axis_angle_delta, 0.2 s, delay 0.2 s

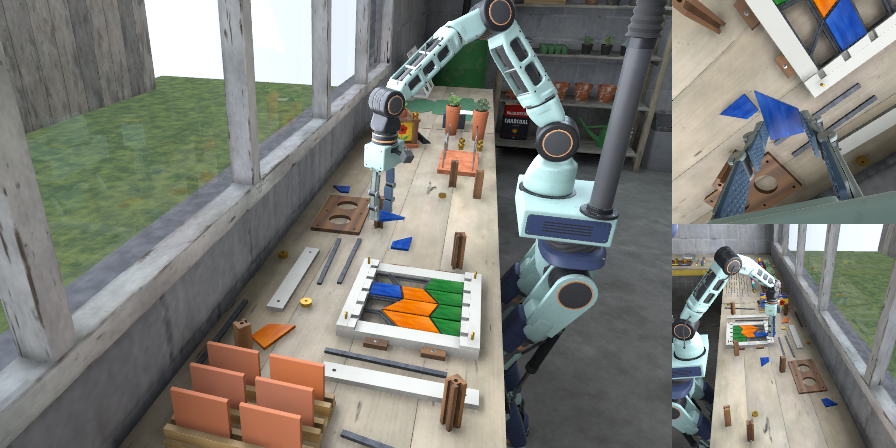R 458 209 150, 0 -1 -100, 38 92 -1, 51. Base. Camera 257 1455 708, 23 -87 -43, -97 -26 1

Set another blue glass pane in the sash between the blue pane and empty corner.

position: -1.8 11.7 -0.3; rotation: 0.03 -0.03 1.00 13.0; gripper: 4.6
